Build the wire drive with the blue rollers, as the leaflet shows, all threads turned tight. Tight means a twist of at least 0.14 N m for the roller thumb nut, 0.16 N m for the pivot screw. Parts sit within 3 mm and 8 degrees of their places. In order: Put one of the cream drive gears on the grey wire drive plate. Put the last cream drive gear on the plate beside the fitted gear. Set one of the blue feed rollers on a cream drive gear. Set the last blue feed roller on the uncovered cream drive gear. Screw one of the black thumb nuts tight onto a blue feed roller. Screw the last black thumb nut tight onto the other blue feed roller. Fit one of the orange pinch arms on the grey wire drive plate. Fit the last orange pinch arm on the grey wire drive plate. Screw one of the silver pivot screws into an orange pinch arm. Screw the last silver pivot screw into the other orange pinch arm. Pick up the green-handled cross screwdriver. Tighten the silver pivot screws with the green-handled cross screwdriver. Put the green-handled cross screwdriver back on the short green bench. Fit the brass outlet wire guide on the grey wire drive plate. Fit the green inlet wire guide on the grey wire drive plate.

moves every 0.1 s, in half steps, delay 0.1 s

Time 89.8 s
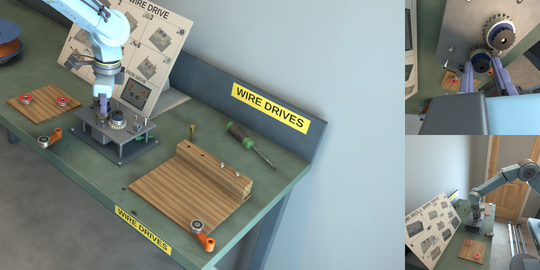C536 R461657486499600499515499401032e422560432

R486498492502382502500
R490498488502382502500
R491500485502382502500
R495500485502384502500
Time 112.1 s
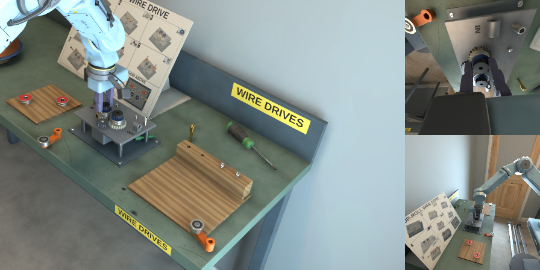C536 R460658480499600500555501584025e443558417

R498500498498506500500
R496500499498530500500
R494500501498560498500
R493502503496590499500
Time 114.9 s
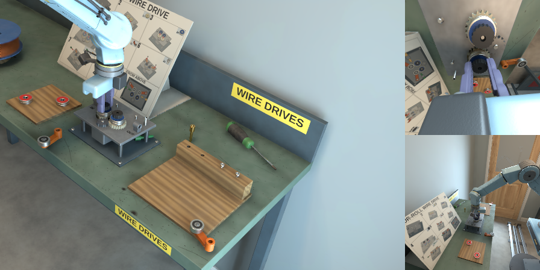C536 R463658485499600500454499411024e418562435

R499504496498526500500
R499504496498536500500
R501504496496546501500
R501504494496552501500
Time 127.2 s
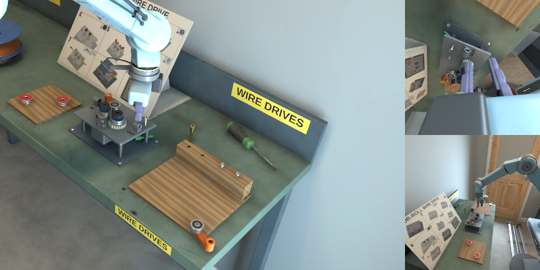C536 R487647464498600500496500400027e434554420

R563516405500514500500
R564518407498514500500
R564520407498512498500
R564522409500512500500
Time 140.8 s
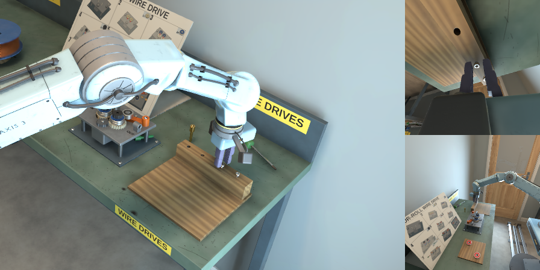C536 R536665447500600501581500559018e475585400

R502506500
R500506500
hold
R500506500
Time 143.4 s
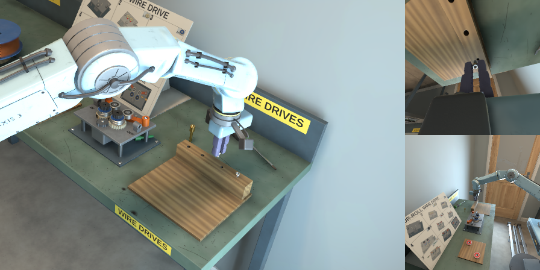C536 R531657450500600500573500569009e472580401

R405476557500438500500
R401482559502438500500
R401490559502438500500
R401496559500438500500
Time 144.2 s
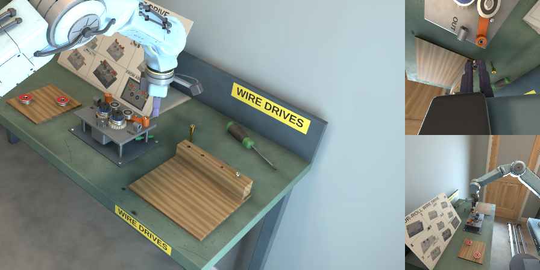C536 R493651473500600500495500600009e458566408

R485512509500496500500
hold
R500500500
R500500500
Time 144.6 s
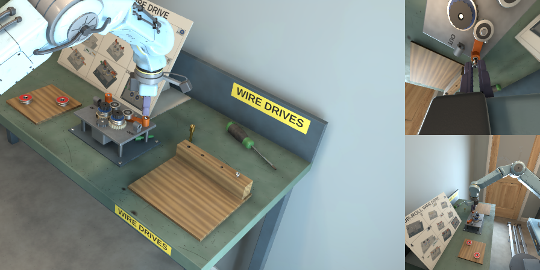C536 R488654476500600500488500599009e457566410

hold
R500502500
R500504502498500500500
R500506502
hold
R502502500
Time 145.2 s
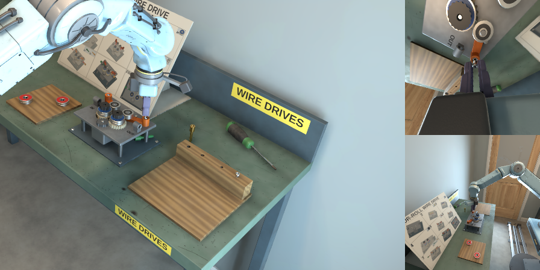C536 R488655477500600499488501599009e457567411

R500504500
R500506500
R500504500
R500504500
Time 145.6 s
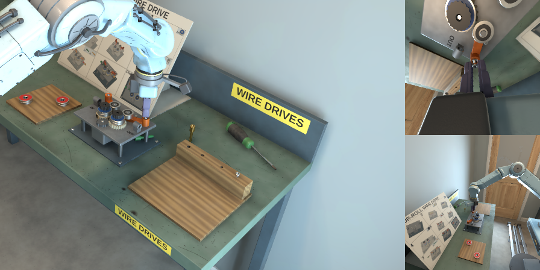C536 R488656477500600499488501599009e457567411

R500504500
R500504500
R500504500
R500506500
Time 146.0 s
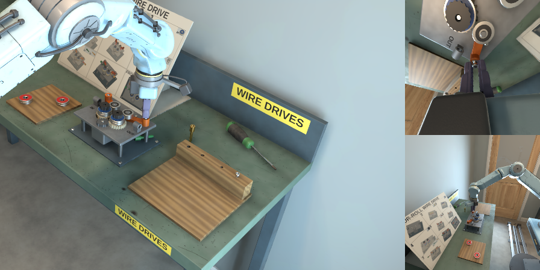C536 R488656477500600499488501599009e458568411

R500506500
R500506500
hold
R500502500
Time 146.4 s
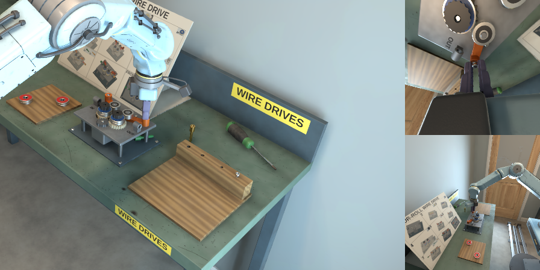C536 R488658477500600499488501599009e458568412

hold
hold
R500500500500528500500
R498502500500558500500
R498502500500584498500
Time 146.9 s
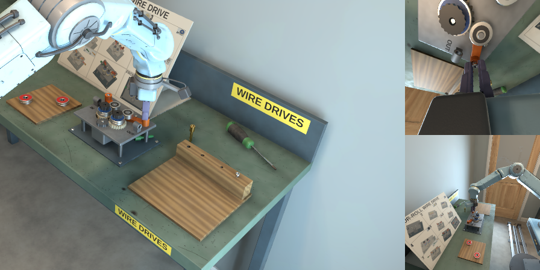C536 R488658477500600499496501600009e457568412

R496502501498600498500
R496502501498610498500
R496502503498612498500
R498502502498610498500
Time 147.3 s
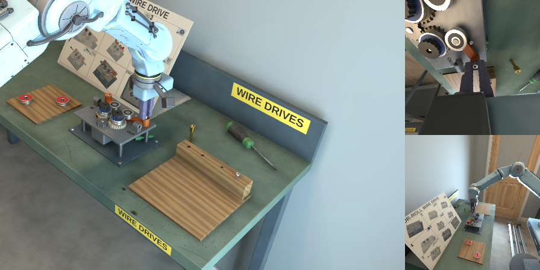C536 R487658477500600500571500571009e453566416

R498502502500610500500
R498502502500612500500
R500502502498612498500
R500502502496612499500
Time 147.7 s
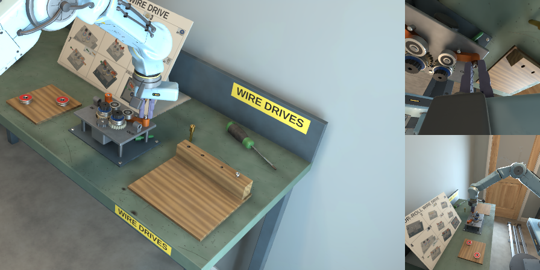C536 R487658478500600500600500496009e447565420

R500504502498612500500
R502504502498612500500
R502504500498612500500
R502504500498610500500
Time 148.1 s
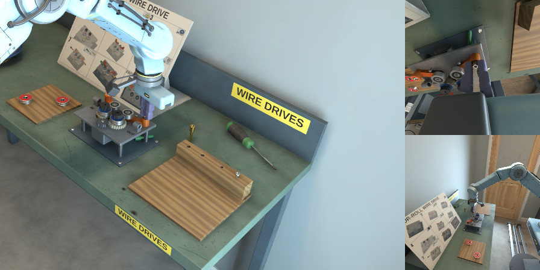C536 R488658479500600500564499423009e441566426

R502504500498612500500
R504504497498612500500
R504504497498610498500
R503504495498610498500
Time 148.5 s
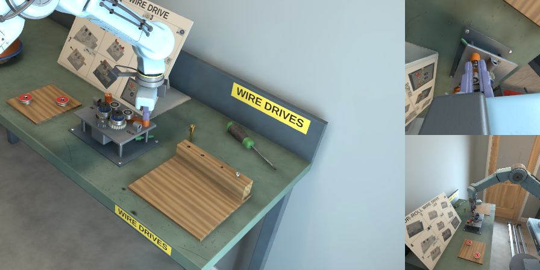C536 R488658479500600500496500400009e436568431

R501504496500612500500
R501504496500612500500
R501504496498612500500
R501504494498610500500
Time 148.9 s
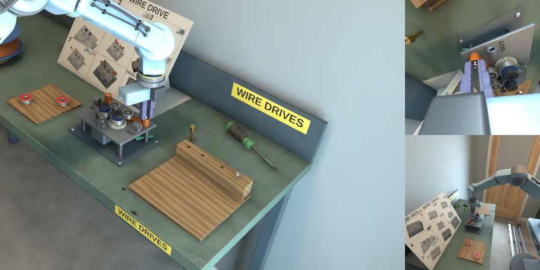C536 R489658478500600500423500436009e430571436

R501504494500608498500
R499504496500592498500
R499504496500572498500
R500504498500542500500
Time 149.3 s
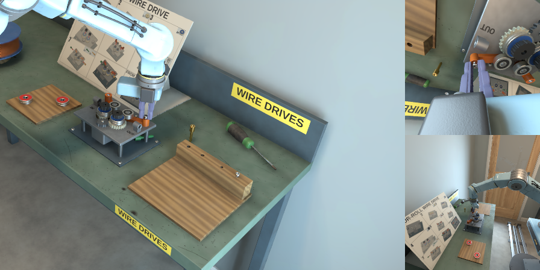C536 R489658478500600500401500514009e424574441

hold
hold
R502504500498498500510
R502504500498498500508
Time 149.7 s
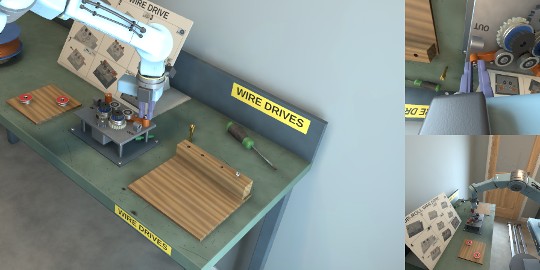C536 R489658477500600500404500526009e423575442

hold
hold
R500502500500496500500
R502500500500472500500
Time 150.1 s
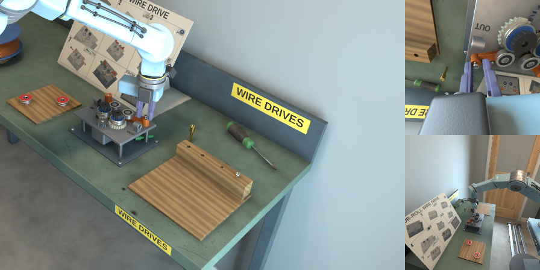C536 R489658477500600499403500525018e423576442

R504498501500444500500
R505498505500418500500
R501500508500400502500
R498500509500392502500
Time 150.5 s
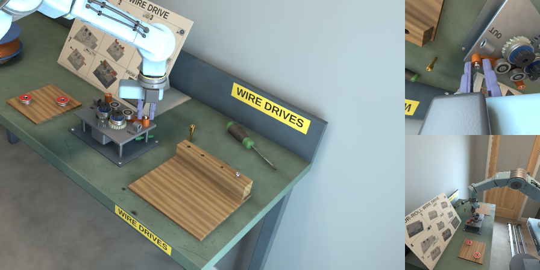C536 R490658478500600499402500478018e426574440

R495500507500390502500
R495498507500390502500
R495498505500392502500
R493500503500390500500
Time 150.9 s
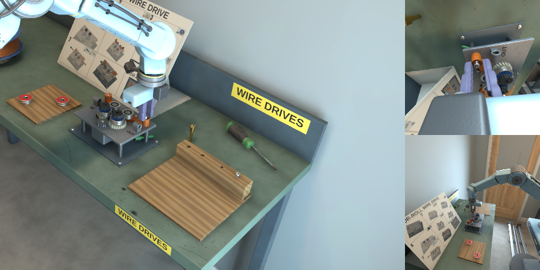C536 R489658479500600499449499414018e432570435

R492500501500390500500
R492500501500390502500
R492500500500392502500
R491500498500392502500
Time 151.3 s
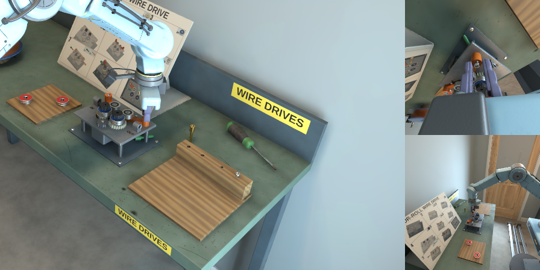C536 R488658480500600499529499404018e437568430

R493498495500392500500
R495500495500392502500
R495500493500392502500
R497500493500390502500
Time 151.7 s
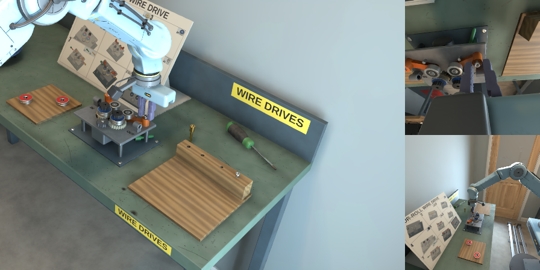C536 R486658479500600499590500456018e443566425

R499500492502390500500
R501500494502392500500
R502500491500392502500
R503500493500390502500
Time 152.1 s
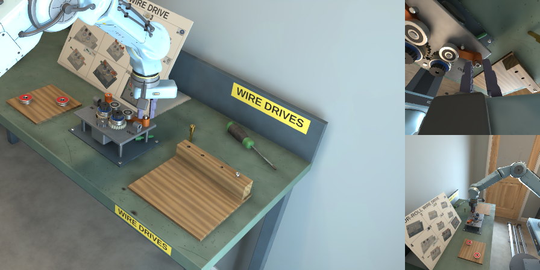C536 R486658477501600499593500536018e448565419

R505500495500394502500
R505500495500410500500
R506500497500430500500
R502500502500460500500
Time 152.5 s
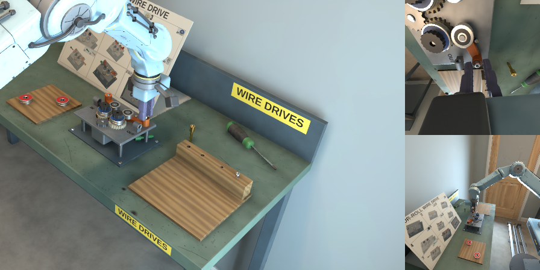C536 R487658476501600499546501589018e454566414

R503502506500486500482
hold
hold
hold
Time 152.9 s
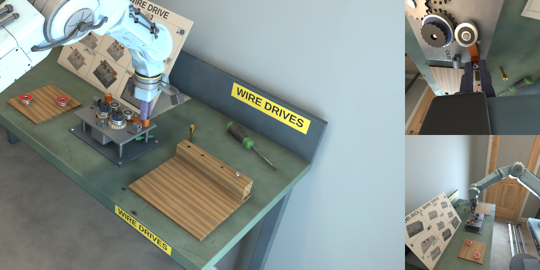C536 R487658477501600499535501594011e455567414

hold
hold
R500500498500504500500
R498500500500530500500
